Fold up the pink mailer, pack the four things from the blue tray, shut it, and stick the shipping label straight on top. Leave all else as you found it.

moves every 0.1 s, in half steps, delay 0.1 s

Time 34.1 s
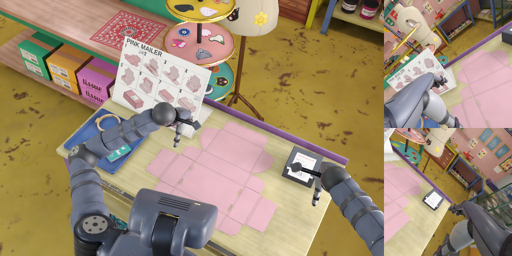C550 R601765417500600500539500592096t515488623i521606624m504606625r487607622l472604602e609698318 L495778480500600500461500408096t515512623i521394624m504394625r487393622l472396602e415767442

hold
R500494500 L500494500
R500480500e500482500 L500480500e500482500
R500466500e500464500 L500466500e498466500
R498462500e500458502 L500462500e498460500
R499474498e502470500 L498474500e498472500
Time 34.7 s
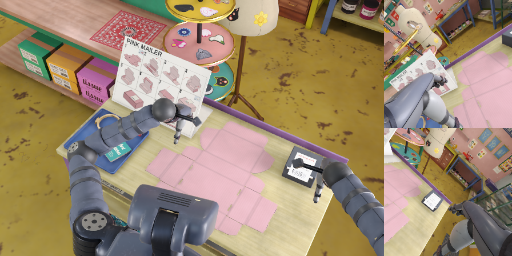C550 R601760417500600500539500592096t515488623i521606624m504606625r487607622l472604602e609695318 L495773480500600500461500408096t515512623i521394624m504394625r487393622l472396602e416763443

L498488500
hold
hold
hold
hold
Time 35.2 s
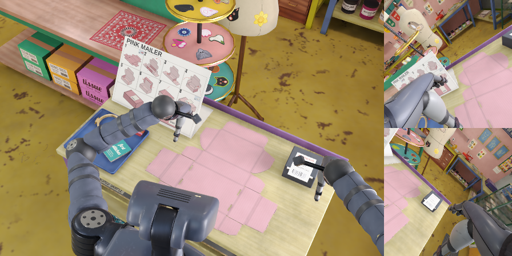C550 R601758417499600500539500592096t515488623i521606624m504606625r487607622l472604602e609691318 L495770480500600500461500408096t515512623i521394624m504394625r487393622l472396602e415760442

hold
R500498500 B500500504
B500500511
B499500520
B499500527
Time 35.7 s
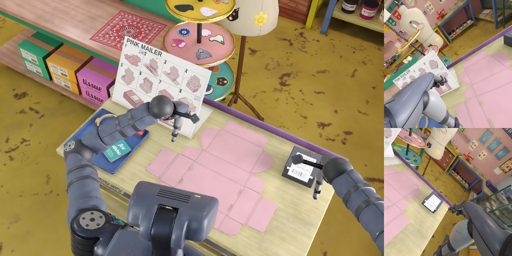C550 R599758420499600500537500593096t515488623i521606624m504606625r487607622l472604602e609691319 L492770480500600500463500407096t515512623i521394624m504394625r487393622l472396602e414760442

R496498501 B499500534
B499500540
L498500501 B499500546
R500500502 B498500552
L498500500 B498500558
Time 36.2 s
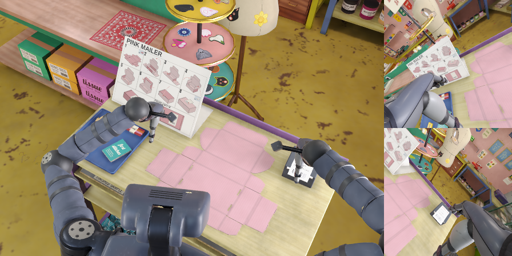C550 R584758435499600500523500597096t515488623i521606624m504606625r487607622l472604602e609691336 L469770479500600500477500403096t515512623i521394624m504394625r487393622l472396602e399760430

B498500564
B498500568
R498500500 L498500500 B498500572
R498500500 B498500576
B498500579
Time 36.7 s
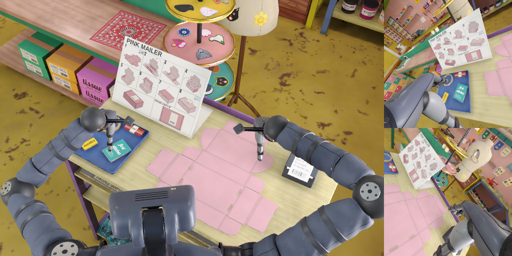C550 R553758455499600500498500600096t515488623i521606624m504606625r487607622l472604602e603691364 L431770469500600500502500400096t515512623i521394624m504394625r487393622l472396602e376760405

B497500581
L499500498 B497500582
B498500583
B498500584
B497500584
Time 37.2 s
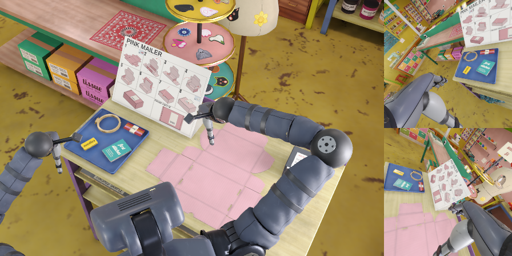C550 R510758469500600500468500595096t515488623i521606624m504606625r487607622l472604602e585691397 L390770444500600500533500406096t515512623i521394624m504394625r487393622l472396602e357760366

B497500583
B498500581
B498500578
B498500575
B498500571
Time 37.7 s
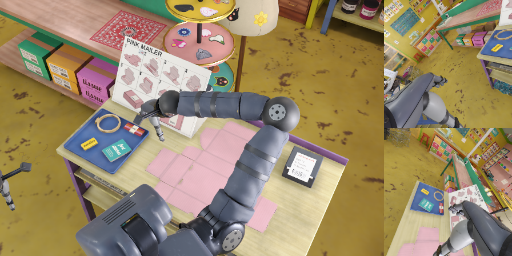C550 R462758468500600500438500579096t515488623i521606624m504606625r487607622l472604602e553691427 L357770404500600500562500422096t515512623i521394624m504394625r487393622l472396602e352760316

B498500567
L502498500 B498500562
B498500557
R502500500 B498500551
B498500545
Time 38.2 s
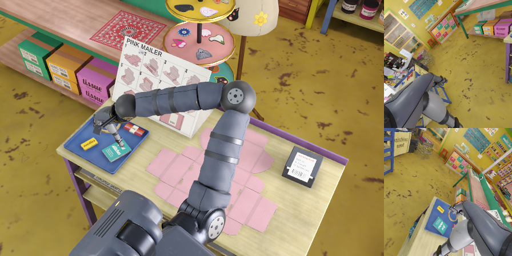C550 R433758459500600500423500564096t515488623i521606624m504606625r487607622l472604602e533691437 L343770375500600500577500437096t515512623i521394624m504394625r487393622l472396602e356760290

L501500502 B499500538
R502500500 B499500532
B499500524
R502500500 B499500517
R504498501 L501498502 B500500510
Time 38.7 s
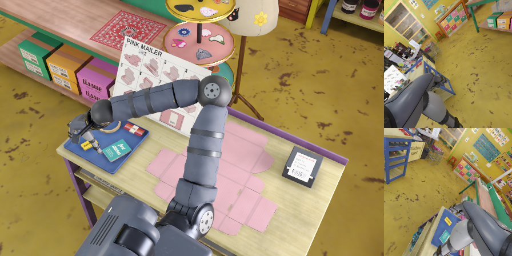C550 R417758450500600500415500553096t515488623i521606624m504606625r487607622l472604602e516691442 L338770356500600500585500447096t515512623i521394624m504394625r487393622l472396602e363760271

B502500503
B511500499
R500502502 B525500498
B539500497
B549500495
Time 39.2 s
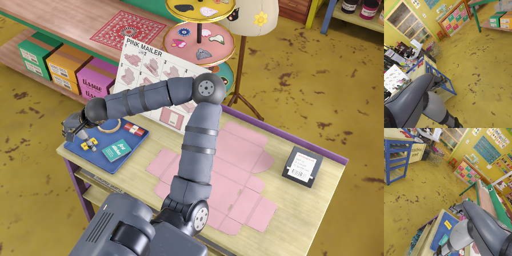C550 R411757453499600500415499553096t515488623i521606624m504606625r487607622l472604602e512691445 L333769358499600500585501448096t515512623i521394624m504394625r487393622l472396602e359760273

B556500495
B559500495
B558500495
B553500496
B544500497
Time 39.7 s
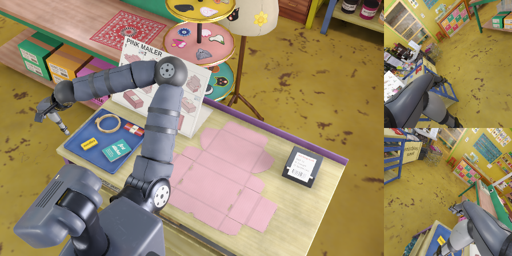C550 R386758471500600499416500554096t515488623i521606624m504606625r487607622l472604602e488691461 L306770377500600500584500446096t515512623i521394624m504394625r487393622l472396602e333760291

B532500498
B518500499
B506500498
L510494494 B500500495
B499500489
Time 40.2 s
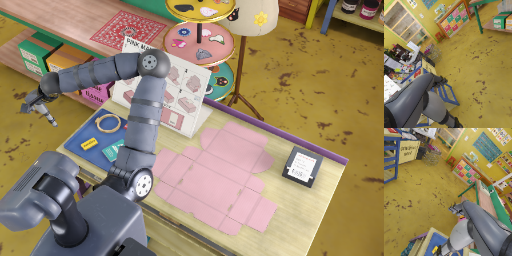C550 R377758478500600499416500555096t515488623i521606624m504606625r487607622l472604602e476691468 L297770385500600500584500445096t515512623i521394624m504394625r487393622l472396602e320760300

B500500482
B500500475
R499502504 B500500469
B500500462
R506498500 L504498501 B500500456
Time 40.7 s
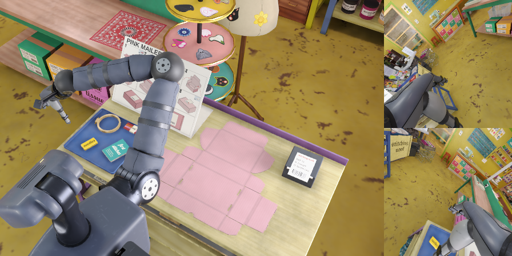C550 R389758484500600500422500562096t515488623i521606624m504606625r487607622l472604602e486691465 L301771398500600500579500438096t515512623i521394624m504394625r487393622l472396602e317760309

B500500450
L501500502 B500500445
B500500439
B500500435
B500500431
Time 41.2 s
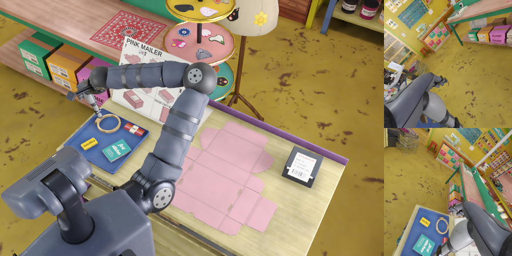C550 R422758493500600500438500579096t515488623i521606624m504606625r487607622l472604602e514691452 L316771431500600500562500422096t515512623i521394624m504394625r487393622l472396602e311760343

L502498500 B500500428
B500500424
R502500500 B500500421
B500500419
B500500418
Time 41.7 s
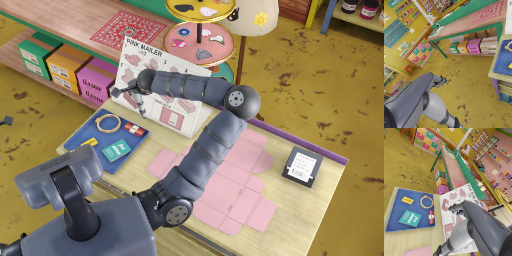C550 R461758494500600500461500592096t515488623i521606624m504606625r487607622l472604602e536691433 L342770461500600500540500408096t515512623i521394624m504394625r487393622l472396602e313760374

B501500416
B501500415
B500500415
B500500416
B500500417
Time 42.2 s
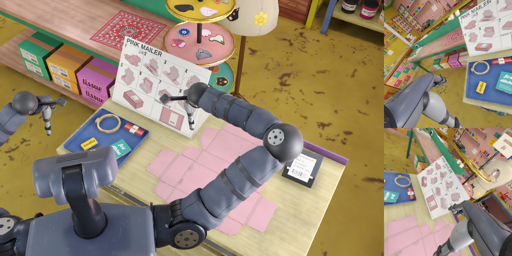C550 R506758482499600500492500600096t515488623i521606624m504606625r487607622l472604602e558691401 L383770488500600500509500400096t515512623i521394624m504394625r487393622l472396602e328760414

B500500419
B500500421
B500500424
B500500427
B500500431
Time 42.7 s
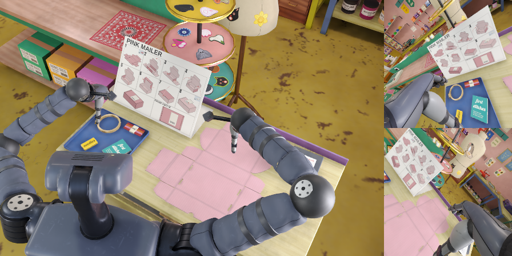C550 R543758458499600500521500598096t515488623i521606624m504606625r487607622l472604602e568691365 L427770500500600500479500402096t515512623i521394624m504394625r487393622l472396602e353760446

B500500435
B500500439
L498500500 B500500444
R498498501 B500500450
B500500456
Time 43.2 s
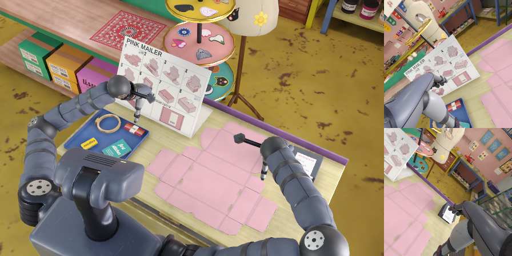C550 R565758432499600500544500590096t515488623i521606624m504606625r487607622l472604602e568691335 L463770500500600500457500410096t515512623i521394624m504394625r487393622l472396602e379760466

B500500461
B500500467
L498500500 B500500474
R498500501 B500500481
L496500501 B500500487
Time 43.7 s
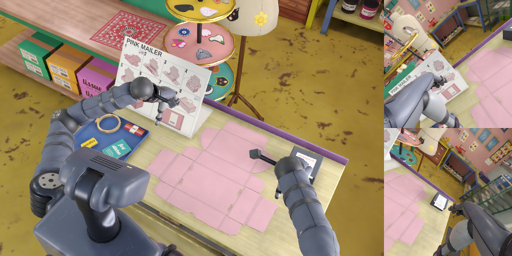C550 R575758416499600500555500583096t515488623i521606624m504606625r487607622l472604602e565691316 L483770496500600500445500416096t515512623i521394624m504394625r487393622l472396602e397760474

R497500503 B501500494
L498500501
hold
hold
hold
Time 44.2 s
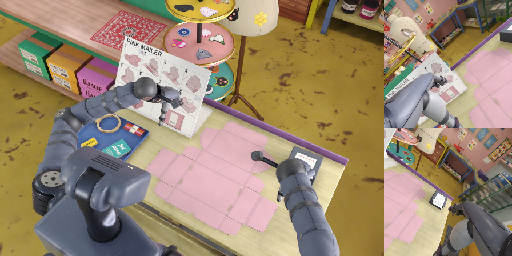C550 R576758415500600500556500583096t515488623i521606624m504606625r487607622l472604602e564691316 L484770497500600500444500417096t515512623i521394624m504394625r487393622l472396602e399760475

hold
Lm500503500
Li498500500m500520498r500513502l500503502
Li496500500m500547483r500546492l502524507
Li495500500m502556459r502561468l506556494
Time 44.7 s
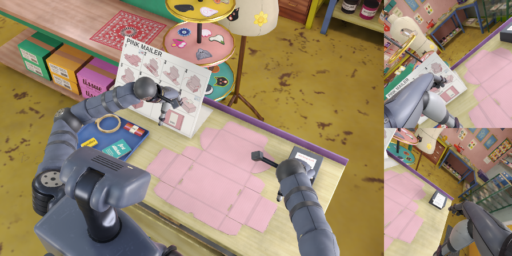C550 R576758415500600500556500583096t515488623i521606624m504606625r487607622l472604602e565691316 L484770497500600500444500417091t515512623i519394624m504417622r487411623l472402606e399760475

Lm502540454r503550450l507561465
Li498500500m502516467r502522454l505538452
Lr501504475
Lm500500496r500500491
Lr500500497l500499496
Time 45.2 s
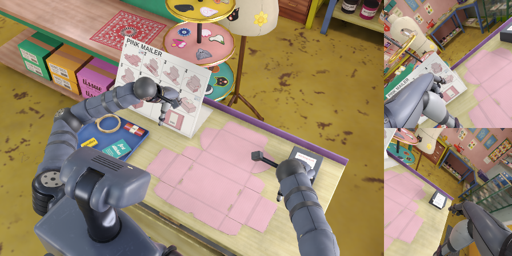C550 R576758415500600500556500583096t515488623i521606624m504606625r487607622l472604602e565691316 L484770497500600500444500417072t515512623i516395624m506456575r490460568l479461562e399760475

Rm500497500 Lm500500499
Ri498500500m500480498r500487501l500497502
Ri496500500m501453483r500460494l502476507
Ri495500500m502444459r502439468l506444494
Rm502460454r503449451l507439465
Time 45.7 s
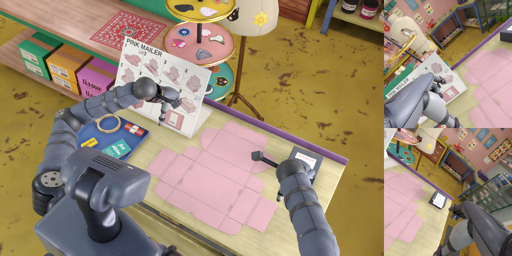C550 R576758415500600500556500583085t515488623i518605624m505571617r487579620l473589608e565691316 L484770497500600500444500417072t515512623i516395624m506456574r490460566l478461560e399760475

Ri498500500m501484467r502475452l504461454
Rm501497486r501495473l502490464
Rl500501488
Rl501500497 L500500498t500498500i500501500
R490512508500488500500l501500498 L504516476t500490501i500509501
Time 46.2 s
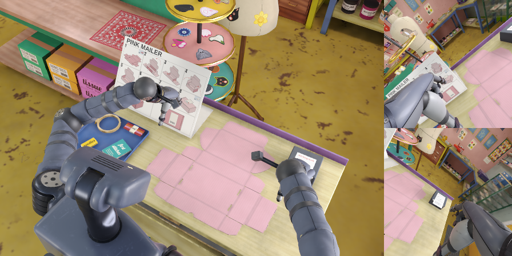C550 R576758415500600500556500583072t515488623i516605624m506544575r490540566l478539562e564691316 L484770497500600500444500417072t515512623i516395624m506456574r490460566l478461560e399760475

R476530521500472500500 L510536445502500499500t500487501i500512501
R469542527500464500500 L514550425505502497500t500487499i500516496
R468544529500462500500 L515552421t500488493i500514489
R468542529500462500500l500501499 L513550423502502499500t500487485i500513483
R469540527502462500500 L513550423502502499500t501486491i500507497l501500499
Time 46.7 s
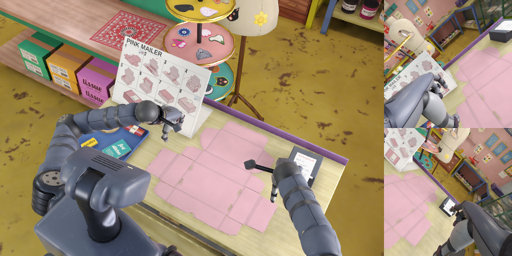C550 R569767421500600500531500595072t515488623i516605624m506544575r490540566l479539560e568694320 L487781480502600503444503417042t515493620i516417618m506456574r490460566l478461560e399766473

R469540527502462500500 L513552423502500499500t499500498i499499500
R469542527500462500500 L513552421502500499500t500498494i500501496
R468542529500462500500 L515550421502502499500t500494496i501507496m500500499r500499499l500500499
R468542529502462500500 L515550423503502497500t500501498i500499499
R468542529502462500500 L513552423t500501501i500500499m501500500r500499500l500501500e535536484
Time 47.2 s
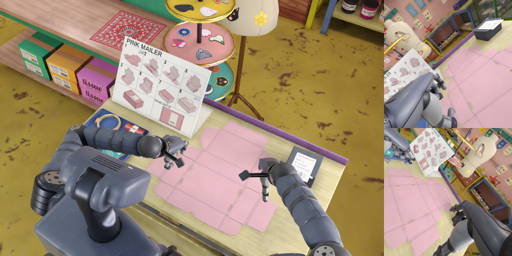C550 R560778429500600500495500600072t515488623i516605624m506544575r490540566l479539560e574702330 L491795459504600506443507418027t516483610i516424610m506456574r490460566l479461559e406776470

R467542527500462500500 L513552423502502499500t500495499i501507496m500500498r500500498l500500499
R469540527500462500500 L515550423502502499500t500500497i500500498m500500501r500500501l500500501
R468542529500462500500 L513550423502502499500t500496498i500503499m500500499r500500499l500500499
R468542529502462500500 L510534445502500499500t500503497i499495499m500500502r500500501l500500501
R469542527502462500500e506538549 L503514478i500497499m500500501
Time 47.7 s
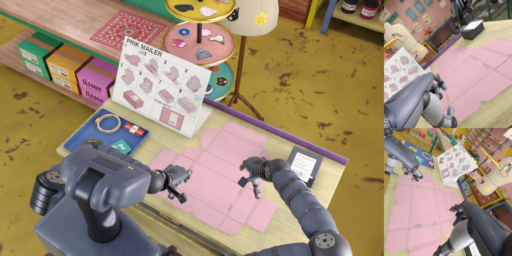C550 R550791438500600500457500590072t515488623i516605624m506544575r490540566l479539560e579715344 L495809438506599509442511419026t516482608i516425608m506456573r490459565l478461559e418788463

R469542527500462500500e499530553
R466540531500462500500e488514563 Lt500501500
R466542529500462500500e476494572 Lt500501500l501500500
R471538526502464500500e471484569
R482524514502476500500e481494545
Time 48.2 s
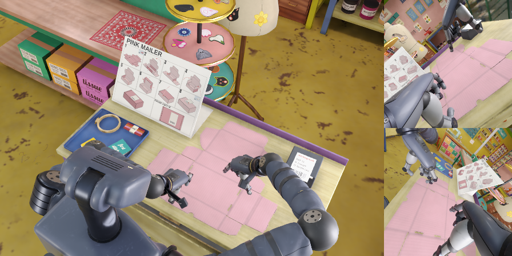C550 R543801444500600499431500572072t515488623i516606624m506544575r490540566l479539560e577718358 L495809438506599509442510419030t516484607i516422608m506456574r490459566l479461559e418788463

R493508504 L500500498
R499500498
hold
hold
hold
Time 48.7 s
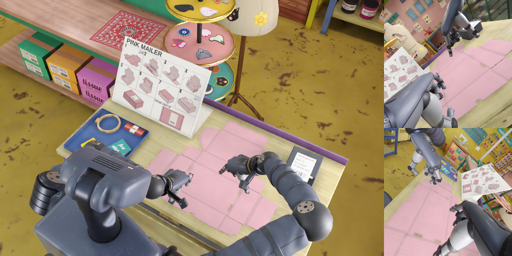C550 R541803446500600500426500567072t515488623i516606624m506544575r490540566l479539560e574717364 L495809437506599509442510419030t516484607i516422608m506456574r490459566l479461559e418788463

hold
R502498499500502500500
R510496494500506500500
R517494490498510501500
R524492487497512503500
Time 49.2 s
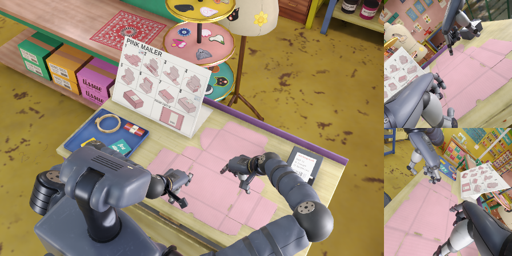C550 R542803445500600500428500569072t515488623i516606624m506544575r490540566l479539560e574717363 L495810437506599509442510419030t516484607i516422608m506456574r490459566l479461559e418788463

R531490483497518503500
R538488479497524505500e512494460
R544484474496528507500e516500452
R547482468496530509500e515500446
R548482463495534511500e513496439
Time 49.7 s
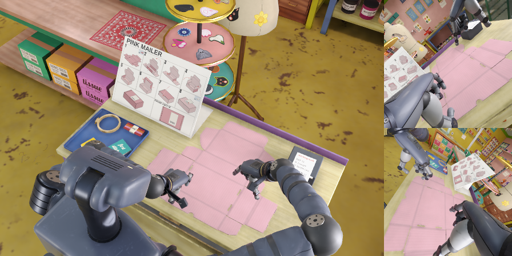C550 R553799438493600497446498584072t515488623i516606624m506544575r490540566l479539560e578715351 L495809437506599509442510419030t516484607i516422608m506456574r490459566l479461559e418788463

R549482459497538514500e512500435
R550480457496542516500e510502426
R549482452497544520500
R546482449498546524500
R540482448499548529500e503518412
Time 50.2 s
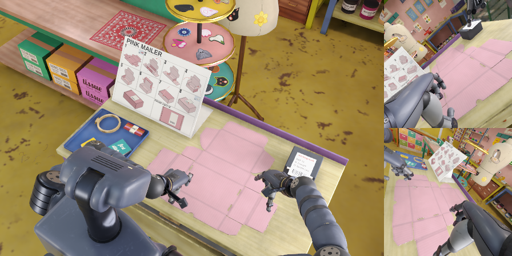C550 R566794426475597501484495599072t515488623i516605624m506544575r490540566l479539560e580716330 L495809437506599508442510419030t516484607i516422608m506456574r490459566l479461559e418789463

R533484449500550533500e500530407
R527486449502550535500e496538408
R520488451502550540500e490544407
R511490455505550547500e485554410
R503490462508548551500e480566413
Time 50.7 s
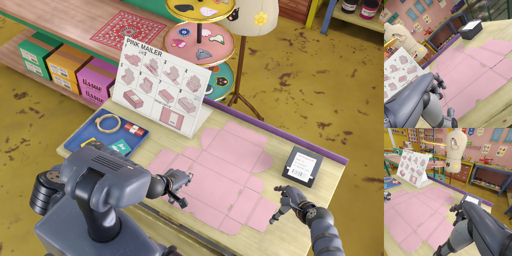C550 R571790414450584519529495596072t515488623i516606624m506544575r490540566l479539560e580725310 L495809437506599508442510419030t516484607i516422608m506456574r490459566l479461559e418788463

R496490468510544552500
R490490473511540554500
R486494480512534552500e466590438
R485500486514524545500e465600452
R485508494515512531500e466604471
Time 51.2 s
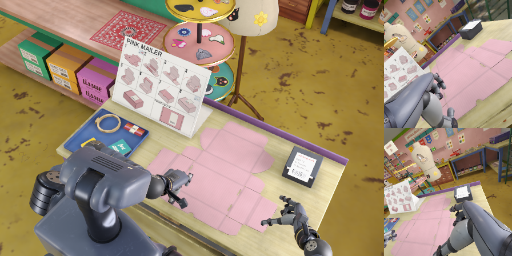C550 R569787408429550550561509578072t515488623i516606624m506544575r490540566l479539560e572746289 L495810437506599509442510419030t516484607i516422608m506456574r490459566l479461559e418789463

R484518504514498512500e472602495
R485532511510488494500e482590514
R485538519509480482500e491576529 L500500502
R482540524508474475500e496566540
R476540531507470471500
